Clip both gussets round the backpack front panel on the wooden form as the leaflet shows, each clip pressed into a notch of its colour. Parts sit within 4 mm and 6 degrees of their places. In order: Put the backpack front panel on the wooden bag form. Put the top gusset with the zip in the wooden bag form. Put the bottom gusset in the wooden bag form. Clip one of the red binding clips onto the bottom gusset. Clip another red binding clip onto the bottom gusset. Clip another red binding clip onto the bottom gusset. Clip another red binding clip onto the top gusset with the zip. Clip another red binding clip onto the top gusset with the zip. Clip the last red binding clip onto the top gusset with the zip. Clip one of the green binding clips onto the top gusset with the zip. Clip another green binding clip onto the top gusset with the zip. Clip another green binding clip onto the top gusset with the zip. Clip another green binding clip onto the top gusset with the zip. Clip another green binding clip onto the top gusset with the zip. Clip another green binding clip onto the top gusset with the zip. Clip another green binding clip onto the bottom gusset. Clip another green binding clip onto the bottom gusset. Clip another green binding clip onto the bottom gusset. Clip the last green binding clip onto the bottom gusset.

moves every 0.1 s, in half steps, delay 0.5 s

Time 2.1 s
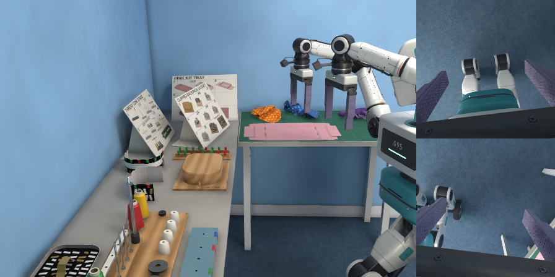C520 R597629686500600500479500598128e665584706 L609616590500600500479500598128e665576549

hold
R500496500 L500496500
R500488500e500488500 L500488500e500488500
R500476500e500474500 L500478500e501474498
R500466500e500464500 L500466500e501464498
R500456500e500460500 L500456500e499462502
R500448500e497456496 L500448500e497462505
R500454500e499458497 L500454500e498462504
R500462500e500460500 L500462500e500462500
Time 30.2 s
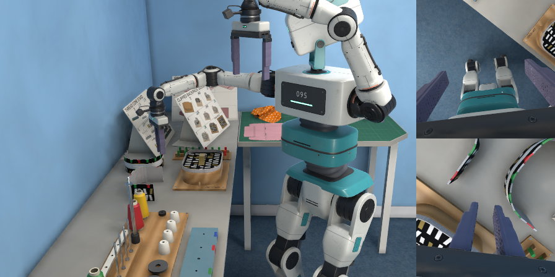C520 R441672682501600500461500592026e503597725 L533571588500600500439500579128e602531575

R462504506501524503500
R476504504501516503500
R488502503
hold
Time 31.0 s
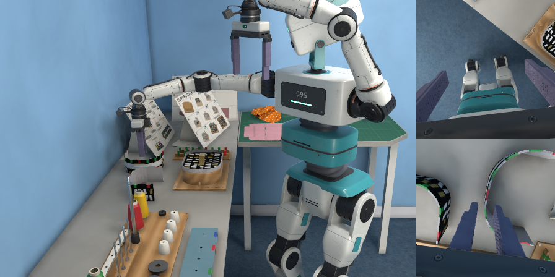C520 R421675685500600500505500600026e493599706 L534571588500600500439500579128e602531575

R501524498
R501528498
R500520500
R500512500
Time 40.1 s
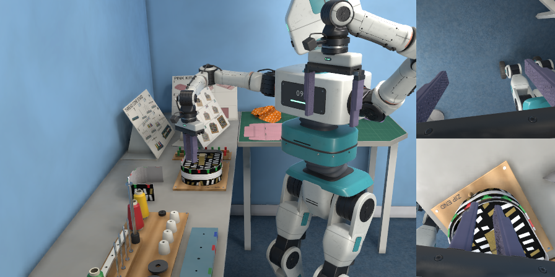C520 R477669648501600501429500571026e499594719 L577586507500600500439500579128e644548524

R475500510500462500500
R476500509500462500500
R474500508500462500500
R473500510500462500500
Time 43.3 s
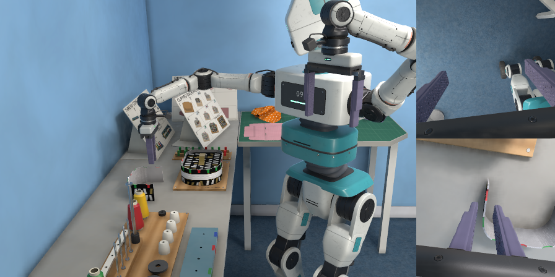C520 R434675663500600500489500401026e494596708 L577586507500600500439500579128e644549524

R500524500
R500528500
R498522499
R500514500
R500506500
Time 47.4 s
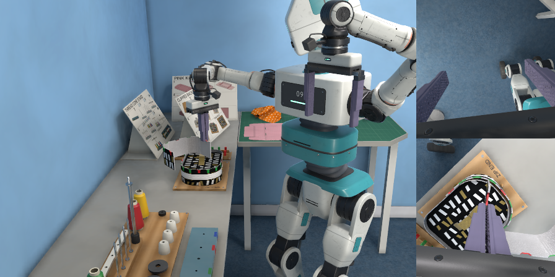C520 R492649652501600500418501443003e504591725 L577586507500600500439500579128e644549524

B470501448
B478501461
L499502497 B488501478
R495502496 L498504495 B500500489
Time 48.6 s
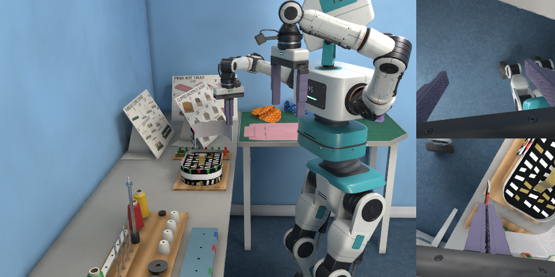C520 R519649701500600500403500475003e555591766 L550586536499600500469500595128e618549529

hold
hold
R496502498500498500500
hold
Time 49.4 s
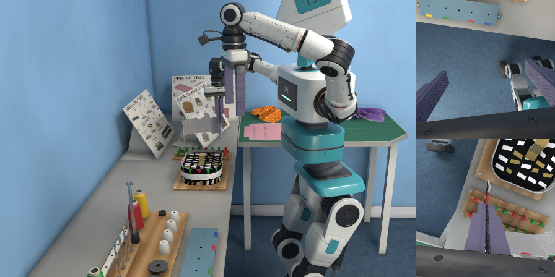C520 R510649712500600500401500489003e554591771 L517586544500600500483500599128e584549528

R516514481500512500500
R519530478500520500500
R517544477500526500500
R510544487500524500500
R504534495499516502500
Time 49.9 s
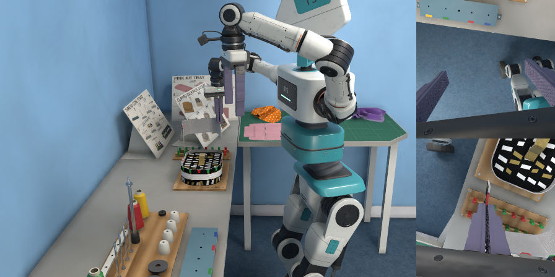C520 R509649712500600500401500488003e554591771 L517586544500600500483500599128e584549528

R501518498497508501500
hold
hold
R500504496502500501500
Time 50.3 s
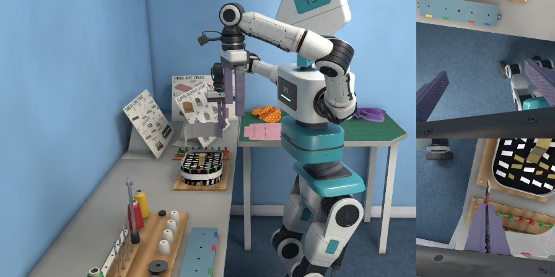C520 R513655707500600500400500503003e553592771 L517586544500600500483500599128e584549528

R498510490
R498514481
R498514475
R497510470500500500500
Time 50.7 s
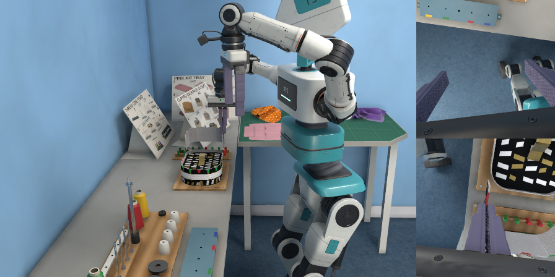C520 R513660706500600499401500511003e553593771 L517586544500600500483500599128e584549528

R496506465
R496502461
R494502455e461484471
R492502450
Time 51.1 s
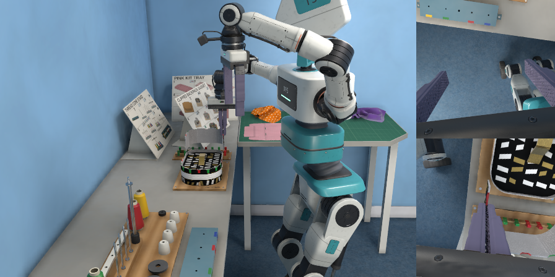C520 R513662704500600500401500511003e550593769 L517586544500600500483500599128e584549528

R493500448
R495500454
R497502463
R497506474
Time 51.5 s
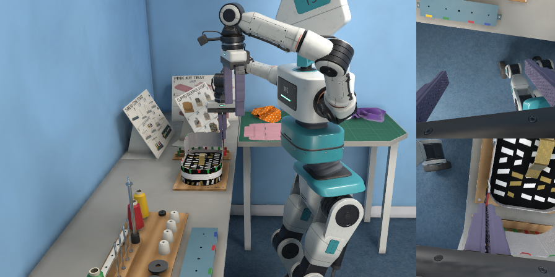C520 R512664696500600500401500511003e543591765 L517586544500600500483500599128e584549528

R497508483
R498514490
R499522493
R499534497
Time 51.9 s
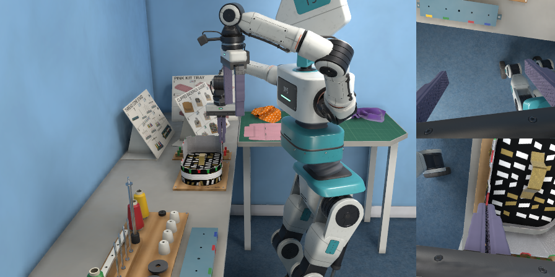C520 R511664686500600501401500511003e533588757 L517586544500600500483500599128e583549528

R500542500
R500542500e495510496
R500536500
R500522500
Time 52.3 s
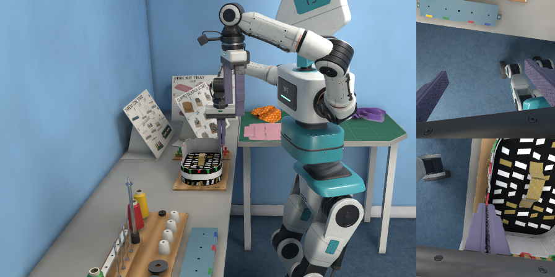C520 R511666681500600500401500511003e530589753 L517586544500600500483500599128e583549528

R500512500
hold
hold
hold
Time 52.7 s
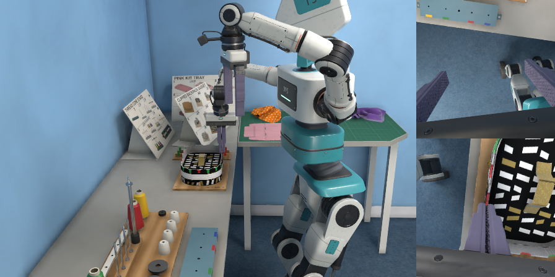C520 R511675681500600500401500511003e528592752 L517586544500600500483500599128e583549528

R500500500500500500513
hold
hold
hold
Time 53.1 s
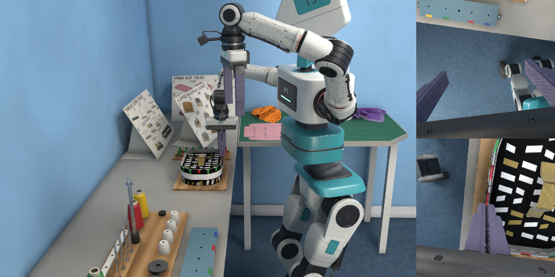C520 R511678681500600500401500511003e528593752 L517586544500600500483500599128e583549528

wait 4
R500492500
R499482502500498500505
R500472504500492500500
R502468510500486500500
R504476520500476500500
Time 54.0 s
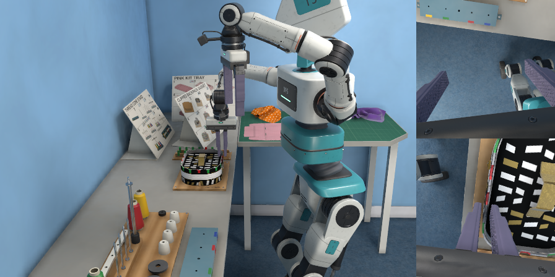C520 R511678681500600500401500511016e528593752 L517586544500600500483500599128e583549528

R504488529500468500500
R505496536501464498500
R505500540501462498500
R505500540500462500500
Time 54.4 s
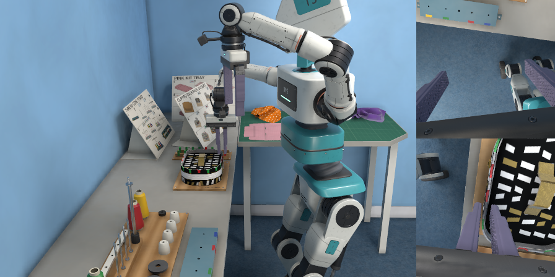C520 R511674681500600500400500508016e529592753 L517586544500600500483500599128e583549528

R505500540500462500500e537500530
R505500540500462500500
R505500540502462501500
R507504541502462501500
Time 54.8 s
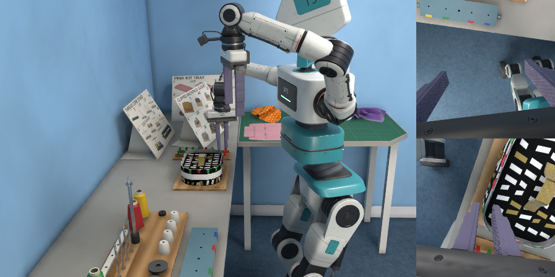C520 R511671687500600500401500485021e534592758 L517586544500600500483500599128e583549528

R506506538500462500500
R505512536500462500500
R504518535500462500500
R504522533501464498500
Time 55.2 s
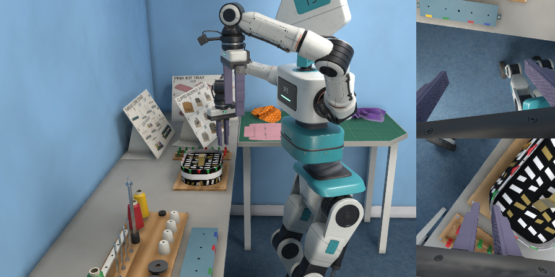C520 R513671696500600500410500457021e542593765 L517586544500600500483500599128e583549528

R504524533502464501500
R504524533500462500500
R504524533500462500500
R504524533500462500500
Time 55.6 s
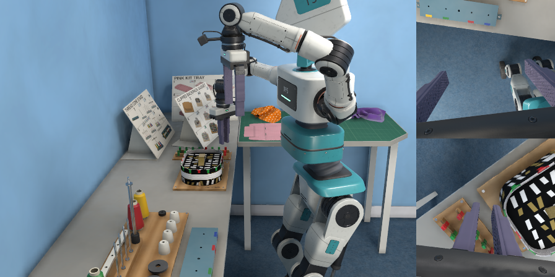C520 R514672705500600500426499432021e551595770 L517586544500600500483500599128e583549528

R505524531500462500500
R503522530500464500500
R504522529500468500500
R503516521502476501500
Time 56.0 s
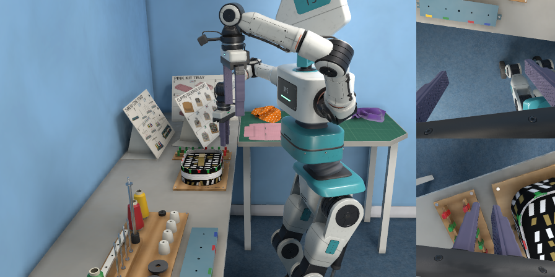C520 R515677712500600500449500414021e558598773 L517586544500600500483500599128e583549528

R502510514502484501500
R499504506500492500500
hold
hold
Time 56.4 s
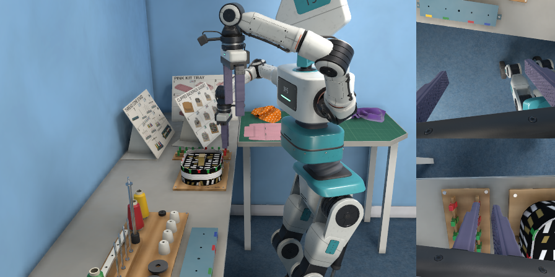C520 R516683719500600500476500403021e564600775 L517586544500600500483500599128e583549528

hold
R501506498
R501514498
R500520500
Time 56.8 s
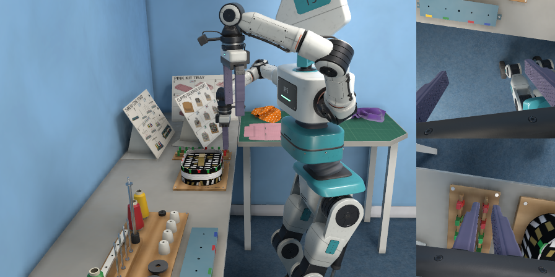C520 R516685723500600500489500401021e566601776 L517586544500600500483500599128e583549528

R500524500
R500520500
R500512500
R500504500499500502500
hold
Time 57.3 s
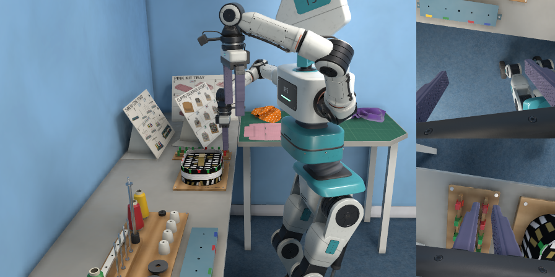C520 R516687723500600500489500401021e566601776 L517586544500600500483500599128e583549528

R500500500
R500500500500500500479
hold
hold
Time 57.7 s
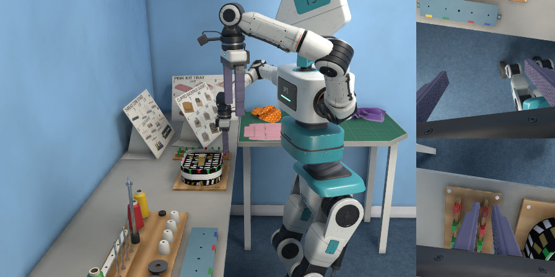C520 R516691723500600500489500401021e564601775 L517586544500600500483500599128e583549528

hold
hold
R500492500
R500482500500504500500
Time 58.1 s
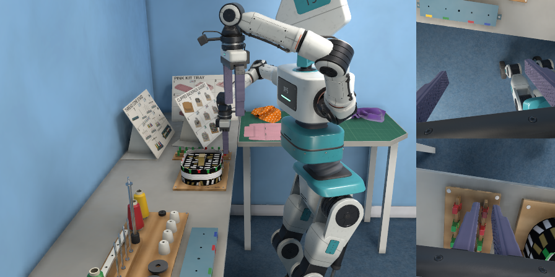C520 R516691723500600500489500401021e565601776 L517586544500600500483500599128e583549528

R499470497500512500500
R500460496500520500500
R497460488500528500500
R498464477501534498500
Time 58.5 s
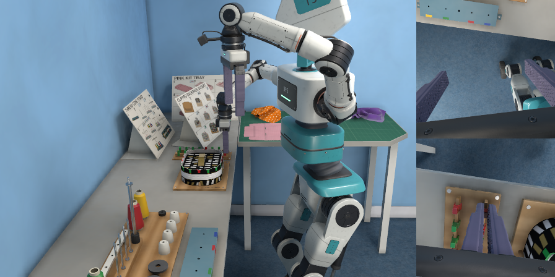C520 R516691723500600500489500401007e565601776 L517586544500600500483500599128e583549528

R496468467501536498500
R495474460500536500500
R494476457500536500500e460484486
R494474457500536500500e459480483
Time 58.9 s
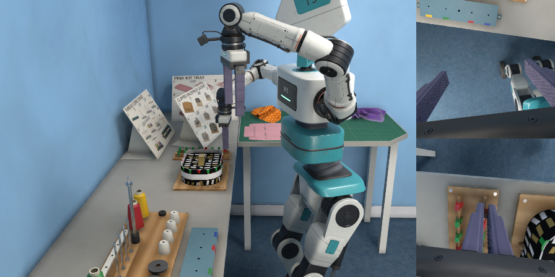C520 R516685722499600500480500402007e567601776 L517586544500600500483500599128e583549528

R494474457498536499500e460484481
R494476457498538499500e461482479
R494478455500538500500e457482478
R494480455500536500500
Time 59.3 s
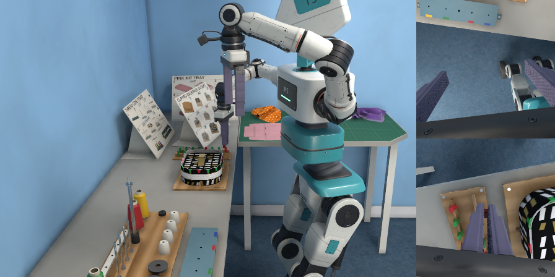C520 R515677715500600500454500411007e561599774 L517586544500600500483500599128e583549528

R493482453498536499500
R492484452498536499500
R492490452500536500500
R494496451500538500500
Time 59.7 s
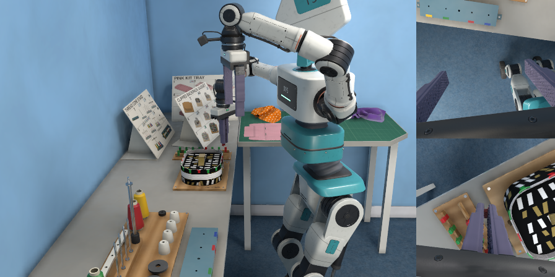C520 R514672706500600500431500428007e552595770 L517587544500600500483500599128e583549528

R494498451499538502500
R492498450499536502500
R492500450500536500500
R493502453498536499500e465486457
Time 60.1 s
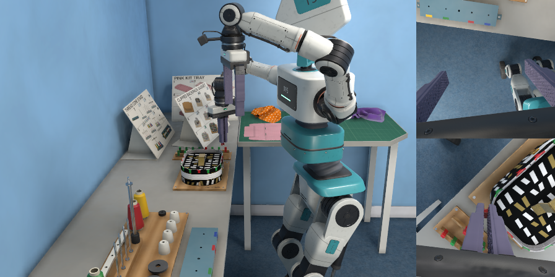C520 R512668695500600500414500450007e542592764 L517586544500600500483500599128e584549528

R495506460498536499500
R495510469500532500500
R498514481500524500500
R499514493499516502500
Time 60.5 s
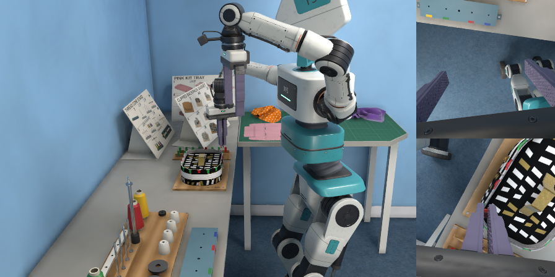C520 R511667684499600500403499476007e532589756 L517586544500600500483500599128e584549528

R501508498
R500502500
hold
hold
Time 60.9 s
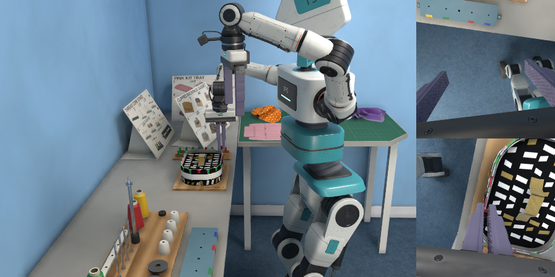C520 R510668675500600501400500503007e525588747 L517586544500600500483500599128e584549528

R500506500
R500514500500502500500
R500524500
R500528500
R500528500
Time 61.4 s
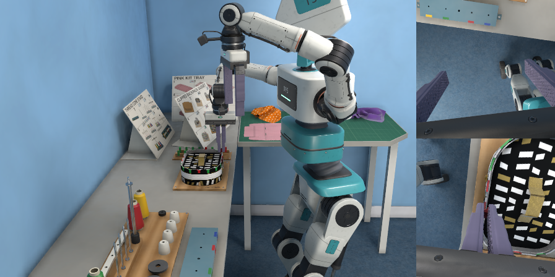C520 R510670674500600500401500510007e524588747 L517586544500600500483500599128e584549528

R500526500
R500518500
R500518500
R500520500
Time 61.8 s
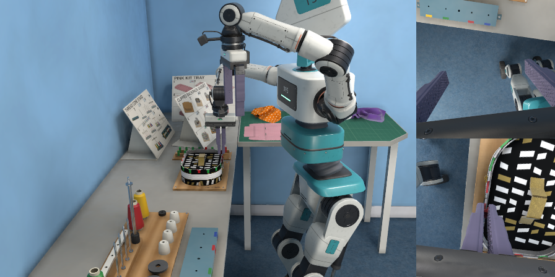C520 R510673674500600500401500511007e524590746 L517586544500600500483500599128e584549528

R500518500
R500512500
R500504500
R500498500
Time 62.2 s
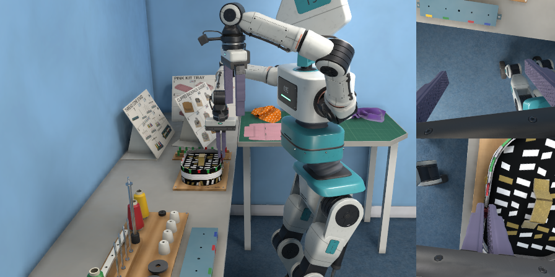C520 R510677674499600500401499511007e523592746 L517586544500600500483500599128e584549528

R500490500
hold
hold
hold
R500502500
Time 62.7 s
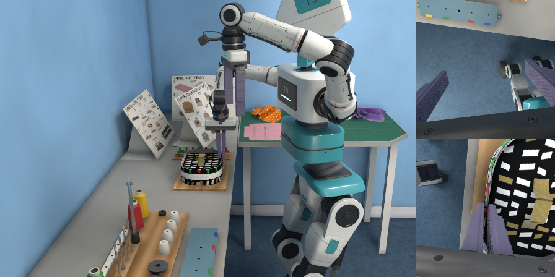C520 R510677674500600501401500511007e523592746 L517586544500600500483500599128e584549527

R500506500
R500508500
R500506500501500498514
hold
R500502500
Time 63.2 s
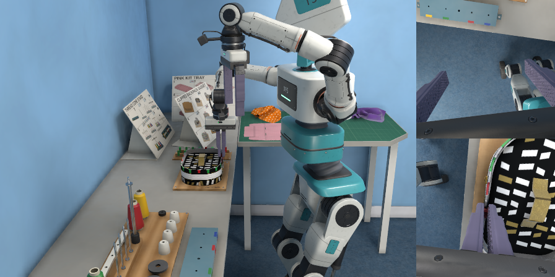C520 R510676674500600500401500511007e524592746 L517586544500600500483500599128e584549528

hold
R500500500
R500492500
R499482502500504500500
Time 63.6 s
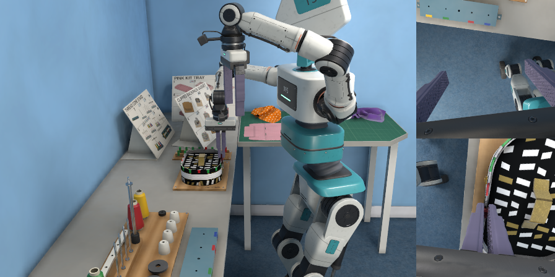C520 R510677674500600500401500511007e523592746 L517586544500600500483500599128e584549528

R499476506500512500500
R500474513500520500500e513484515
R497480525500528500500e519488525
R496490538500534500500e527496532
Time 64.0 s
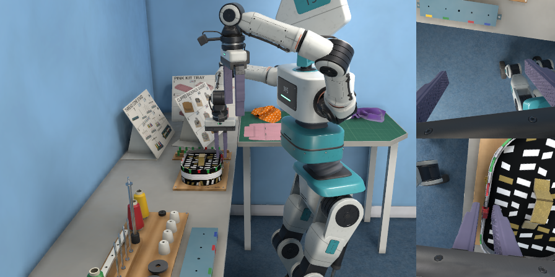C520 R510677674500600501401500511021e523592746 L517586544500600500483500599128e584549528

R497498545500536500500
R498500546500536500500
R496498547500538500500
R496500547500538500500
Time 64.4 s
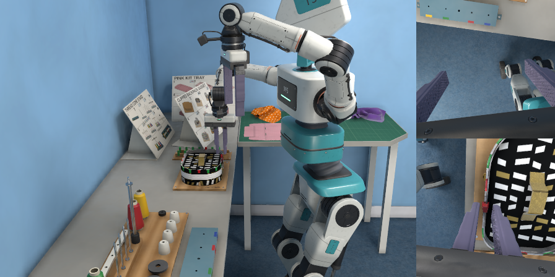C520 R509672676500600500402500520021e525590747 L517586544500600500483500599128e584549528

R496500547500536500500
R496500547502536501500
R496500547503536499500
R496502547501536498500
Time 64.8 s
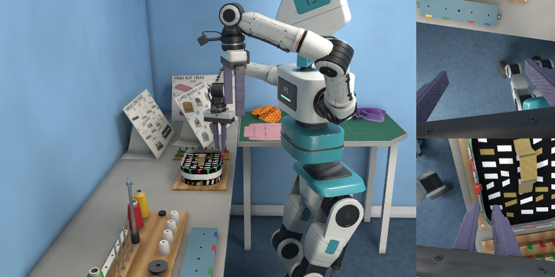C520 R509671685500600500411500546021e532590755 L517586544500600500483500599128e583549528

R496502547500536500500
R496506547500536500500
R497514543500536500500
R497520539502538501500
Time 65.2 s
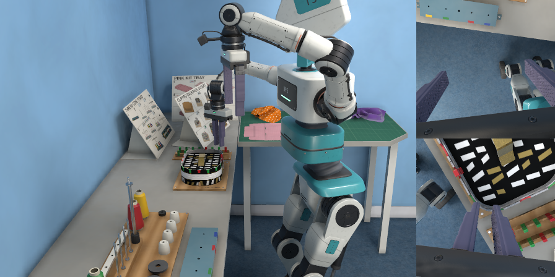C520 R508671695500600500428500569021e540592763 L517586544500600500483500599128e583549528

R496526536502538501500
R496530536500536500500
R498532537500536500500
R498530537500536500500
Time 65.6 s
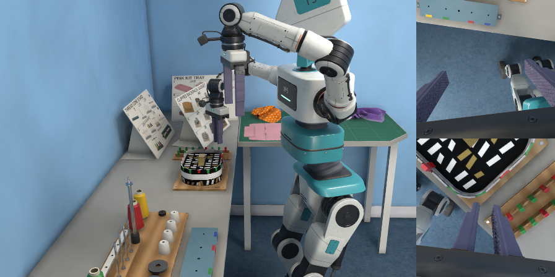C520 R507671706500600499450501587021e548595768 L517586544500600500483500599128e583549528

R497528534500534500500
R496528531500532500500
R498520523502524501500
R499512515502516501500
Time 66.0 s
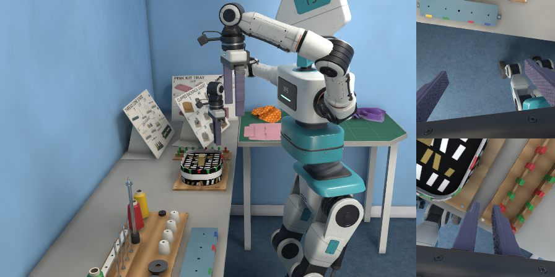C520 R506677714500600500477500597021e554597771 L517586544500600500483500599128e583549528

R499506506
hold
R500500500500500500500
hold
